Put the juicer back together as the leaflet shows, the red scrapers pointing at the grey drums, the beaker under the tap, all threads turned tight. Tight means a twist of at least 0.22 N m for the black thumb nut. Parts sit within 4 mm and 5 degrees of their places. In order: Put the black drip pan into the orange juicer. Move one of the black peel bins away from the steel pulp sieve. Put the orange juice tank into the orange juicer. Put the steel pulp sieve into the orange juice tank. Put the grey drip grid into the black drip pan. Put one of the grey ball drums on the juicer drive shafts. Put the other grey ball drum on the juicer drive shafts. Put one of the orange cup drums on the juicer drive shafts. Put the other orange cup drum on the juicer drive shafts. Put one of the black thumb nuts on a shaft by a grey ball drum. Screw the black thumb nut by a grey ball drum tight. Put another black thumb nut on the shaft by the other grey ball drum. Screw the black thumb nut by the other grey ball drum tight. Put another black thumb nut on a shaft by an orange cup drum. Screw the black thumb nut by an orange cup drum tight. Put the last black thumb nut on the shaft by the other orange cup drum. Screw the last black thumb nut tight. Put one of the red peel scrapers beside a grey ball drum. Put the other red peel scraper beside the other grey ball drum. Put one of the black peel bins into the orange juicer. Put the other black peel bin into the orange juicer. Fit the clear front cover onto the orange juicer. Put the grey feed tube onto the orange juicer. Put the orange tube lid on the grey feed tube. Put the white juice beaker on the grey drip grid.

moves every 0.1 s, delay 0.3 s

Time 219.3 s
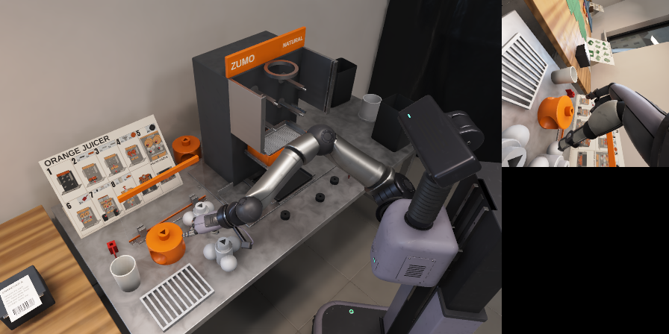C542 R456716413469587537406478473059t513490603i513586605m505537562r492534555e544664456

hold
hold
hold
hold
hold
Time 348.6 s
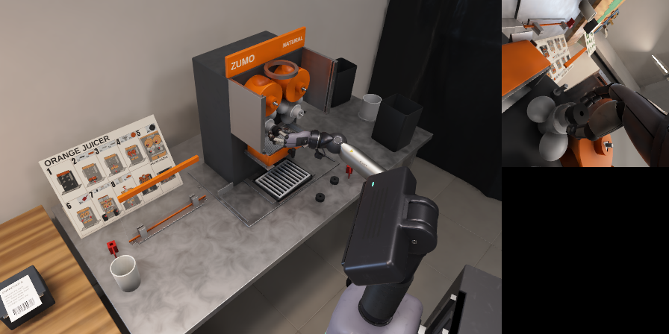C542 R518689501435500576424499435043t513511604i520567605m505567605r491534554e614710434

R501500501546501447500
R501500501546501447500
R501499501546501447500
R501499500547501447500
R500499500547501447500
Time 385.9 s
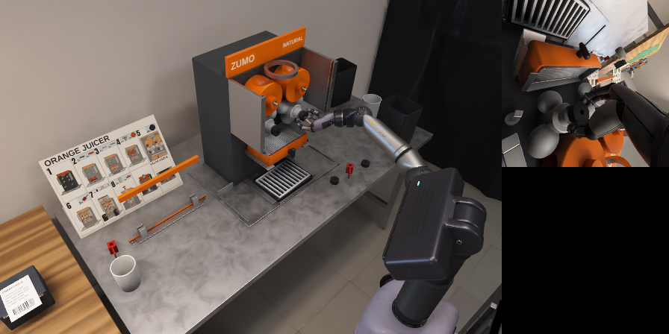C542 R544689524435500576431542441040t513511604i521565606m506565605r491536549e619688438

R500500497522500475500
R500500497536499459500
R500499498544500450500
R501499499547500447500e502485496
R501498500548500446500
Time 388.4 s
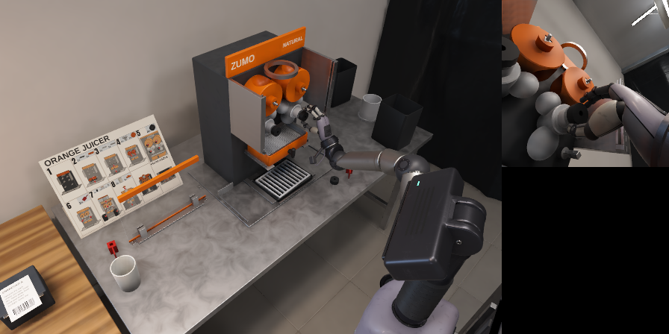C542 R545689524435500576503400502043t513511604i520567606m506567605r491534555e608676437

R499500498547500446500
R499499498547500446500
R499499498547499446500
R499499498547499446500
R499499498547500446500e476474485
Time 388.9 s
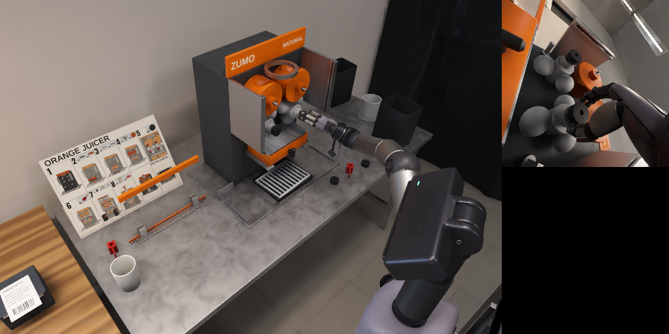C542 R544689524435500576437445445043t513511604i520567606m506567605r491534555e600673437

R500499499548500446500
R501498499548500446500
R501499499548500446500
R501499499547500446500
R501499499547500446500
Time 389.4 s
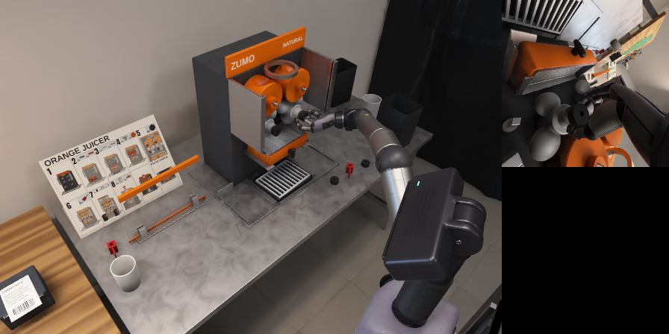C542 R544689523434500575432542441043t513511604i520567606m506567605r491534555e591664432

R501498499548500446500e455482462
R501498499548501446500
R501499499545501448500
R501499499541501453500
R500500499537501457500t500502500i500498500m500499500e471503479
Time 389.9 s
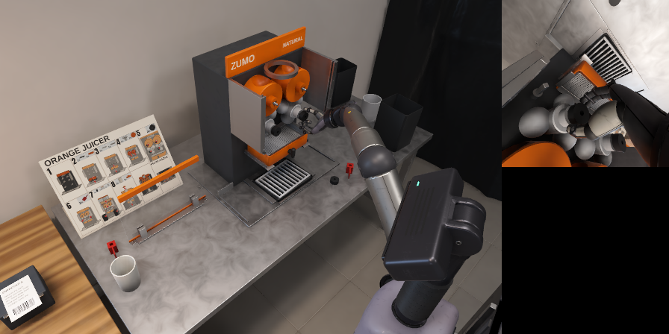C542 R544689524434499575491599493043t513511604i520567606m506567605r491534555e573653419

R501502499534501460500t500505500i500495500m500495500e461517481
R503503499532502462500t500505500i500495500e441543482
R502501499532501463500t500505500i500494500m500495500
R499498498526500471500t499500500i500494500m500495500
Rt499500500i500494500m500495500
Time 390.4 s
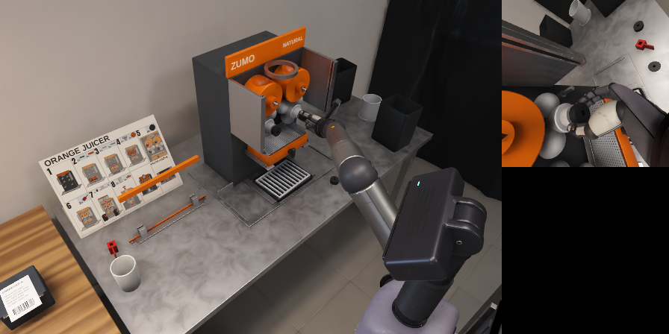C542 R545689524434499575550575544037t513514605i520564606m506564605r491534555e559653408

Ri500494500m500495500
Ri500499500m500495500
Rm500498500
R498498498t500510498i499494498m500497498
R499499498497500503500t501519496i499489497m499493497r500500497
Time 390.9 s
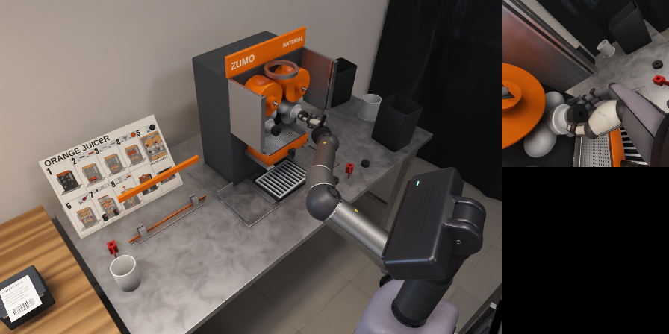C542 R545690524434500576568543559031t513513605i520557606m506557605r491534555e541672404

R500500499487500514500t501522495i498487496m499490496
R500500499477500526500t501522494i498486496m499489496
R498499498470500535500t501524494m500489496r500500498e563438515
R497498498467499538500t501528491i498486495m500489495r500500498
R497498497466499539500r500500498
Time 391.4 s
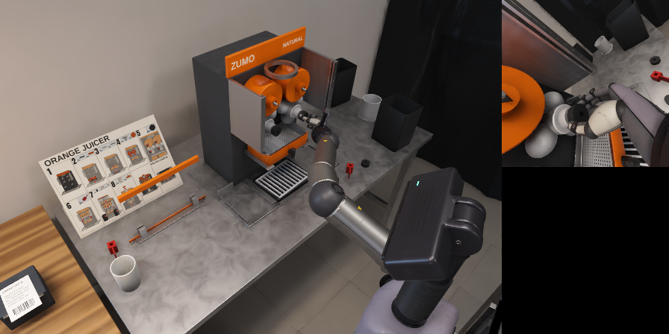C542 R545690524435500576565552556027t514516604i520555605m505556605r491534553e542669404

R497498497462500543500m499488495r500500498
R498498497457500547500t503527492r500501498
R498498497454500551500
R498498497453499553500t503526492i497485495r500501498
R498497498452499554500
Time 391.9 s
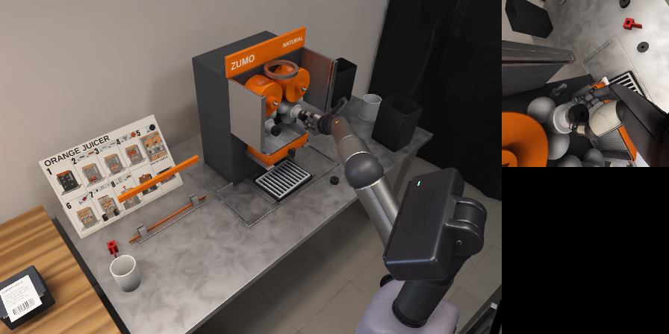C542 R545690524435499576521596520026t512517604i521555605m505557605r491534550e563652411

R499497498452499554500
R499497498452500554500
R499496498453500554500
R499496499453500554500
R500496499453500554500
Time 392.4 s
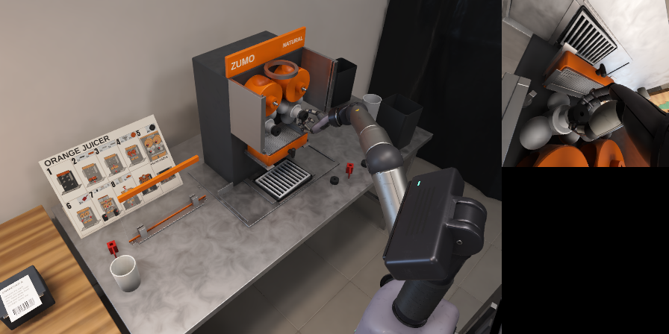C542 R544690524435500576451576458026t513517604i521555605m505556605r491535548e580656425

R500496499453500555500
R501497500453500555500e527525514
R501497500453500555500
R501497500453500554500
R501498500453500554500
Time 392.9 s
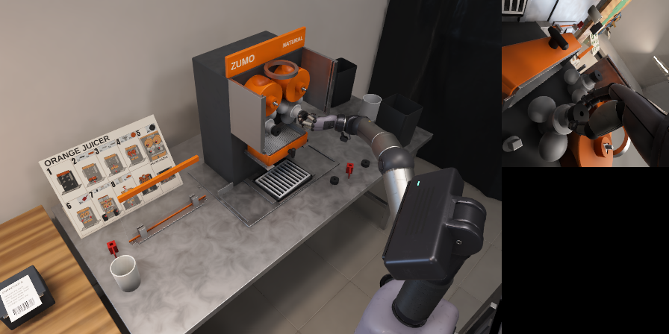C542 R544689523435500576425485436026t513517604i521555605m505556605r491535548e594668435

R501498500453500554500
R501499500453500554500
R501499500452500554500
R501500500452500554500e522510500
R501500500452500554500
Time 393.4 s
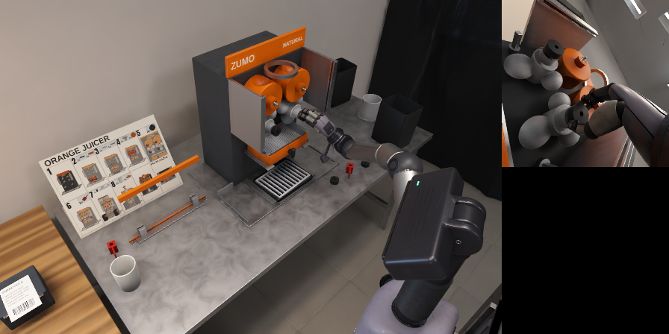C542 R544689524435500576471408474026t514516604i521555605m505555605r491535548e603674437

R500501500452500554500
R500501499452500554500
R500502499452499554500
R499502499452499554500
R499502498452499554500
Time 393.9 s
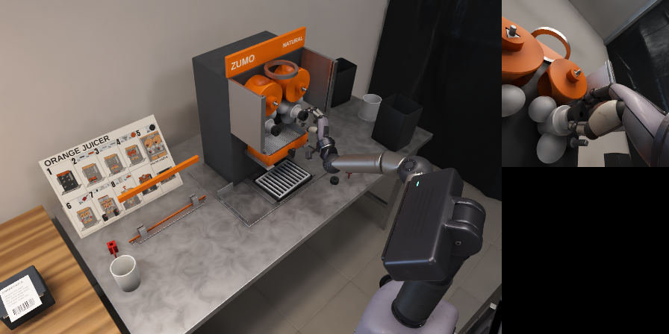C542 R545688524435499576544418537026t514515604i520554605m505555605r491535548e611677437

R498502498452499554500
R498502498452499553500t502529491r500501499
R498501497452499553500
R497501497452499553500
R497501497452499554500
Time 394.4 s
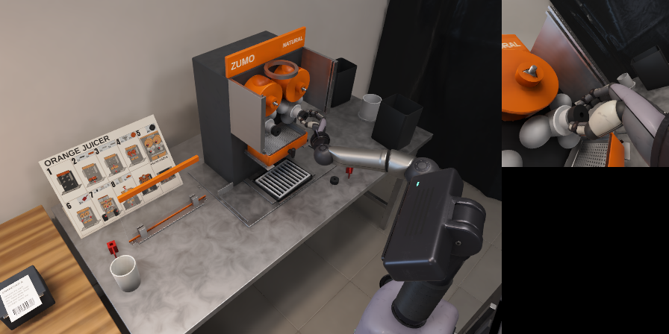C542 R545689525435499576576507565026t512515604i520554605m505555605r491535548e616678436

R497500497452499554500
R497499496452499554500
R497499496452499555500t505529491
R497498496453499555500
R497497497453499555500
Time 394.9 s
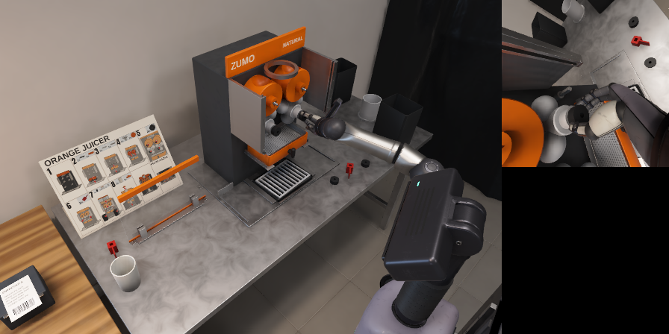C542 R545690524435500576536588530026t511516604i520554605m505555605r491536547e619678435

R497496497454499554500t504526493i497488496m500489496
R498496497454499554500t502512498i499494498m500495498
R498495498454500554500t500499500i501500500m500501500
R499495499464500543500t499498500i501501500m500502500
R500496499478500526500t499497500i500502500m500502500
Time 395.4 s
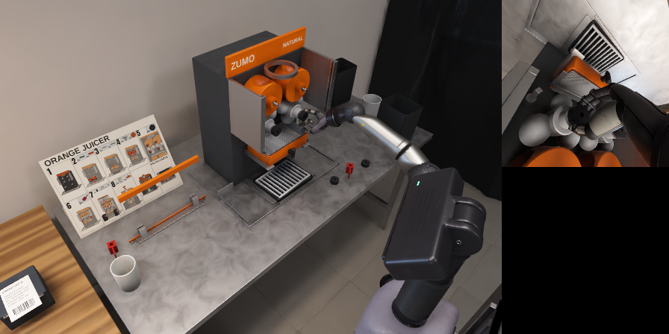C542 R544690524435501576462586466026t512516604i520555605m505555605r491536547e619683437

Rt500496500i499503500m500503500
Rt500494500i500510500m500509500r500499503
Rt501498500i499511499m500510500r500499504
Ri499509499m500506500r500499504
Rt501502500i499502500r500499505
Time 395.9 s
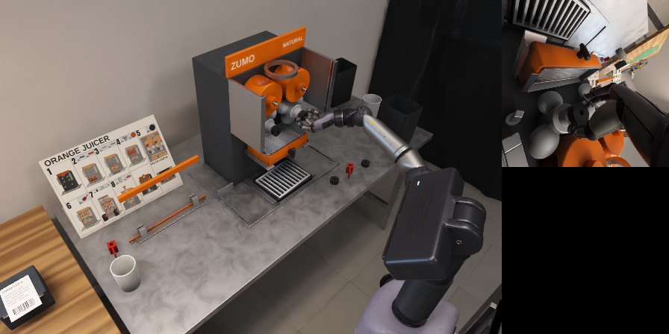C542 R544689524435500576432543441036t512512604i521560606m505560605r491536547e619688438

R499500499505500495500m500499500
R499500499518500480500t500501500i500498500r500499504
R499500498533500463500
R500499498543500452500
R500499499547500447500e502485496
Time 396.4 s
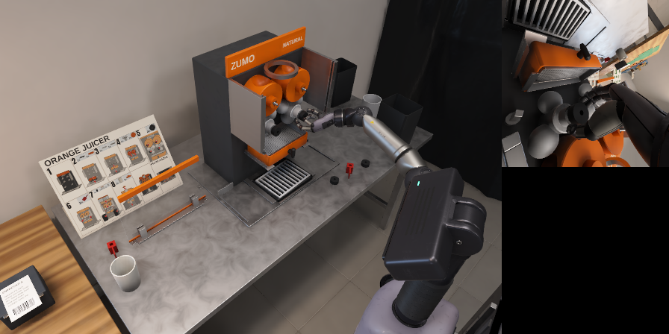C542 R544689524435500576433546442044t513511604i520568606m505568605r491534554e619688438

R501498500548500445500
R501498501549500445500
R501498501549500445500
R501497500549500445500
R501497500549501445500
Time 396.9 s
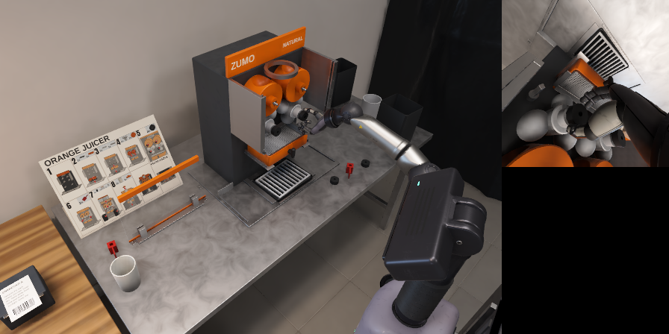C542 R544690524434500575486598487043t513511604i520567605m505567605r491534556e620683437

R501497500549501445500
R500497500550500445500
R500497499549499445500e493502503
R499497499549499446500
R499497498549500446500
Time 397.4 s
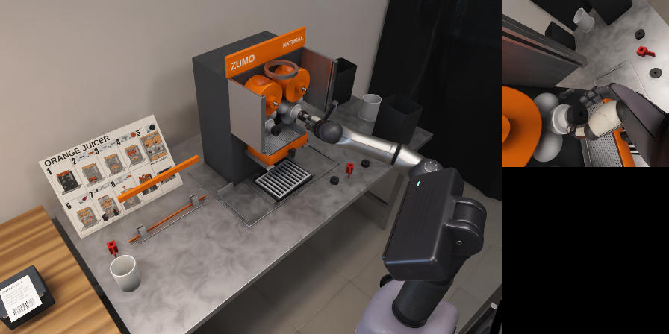C542 R545690524435501576557567548043t513511604i520567605m505567605r491534556e618678436

R499497498549500445500
R498497498549500445500
R499498498549499445500
R499498498549499445500
R499499498549499445500
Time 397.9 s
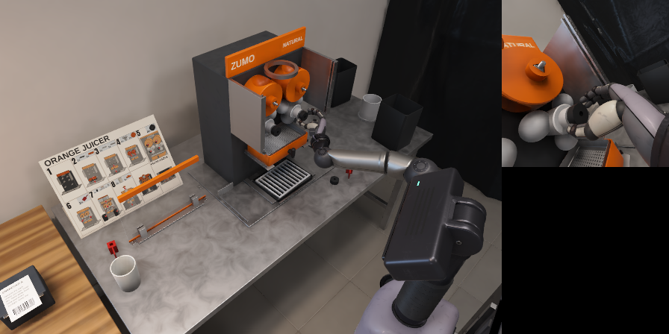C542 R545689524435501576572470562043t513511604i520567605m505567605r491534556e615679437

R498499497549499445500
R498499497549499445500
R498499497549499445500
R498499497549500445500e483493500
R498499498548500445500
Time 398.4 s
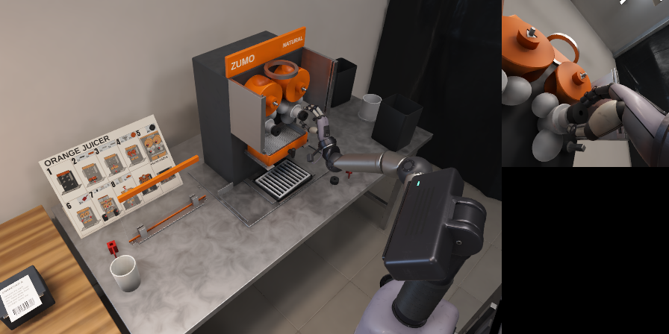C542 R545689524435500576518403515043t513511604i520567605m505567605r491534556e611678438

R499499498548500445500
R499499498548500445500
R499499498548500445500
R499499498548500445500
R500499498548500445500
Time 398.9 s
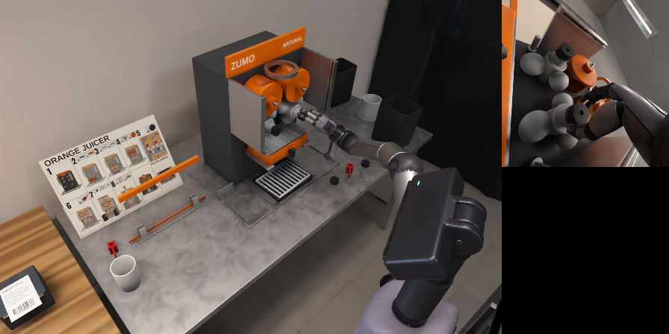C542 R544689524435500576446431453043t513511604i520567605m505567605r491534556e603675438

R500499498548500445500
R500499499548500445500e473469479
R500499499548500445500t500505500i500495500m501495500
R501499499548500445500
R501498499544500450500i500495500m500495500
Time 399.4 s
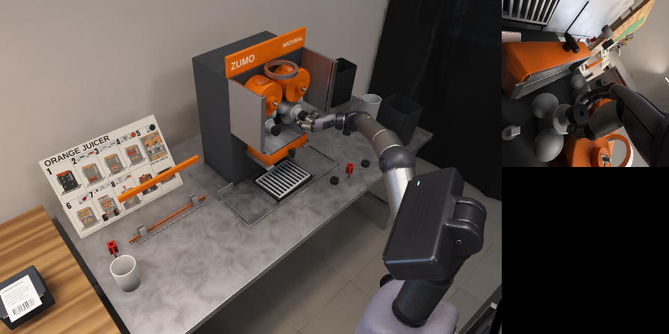C542 R544689524435500576427526437043t513511604i520567605m505567605r491534556e594666434

R501498499530500465500t500499500i500495500m500495500
Ri500495500m500495500
Ri500495500m500495500
Rt500501500i500499500m500499500
Rt500510499i499496499m500496498r500500499
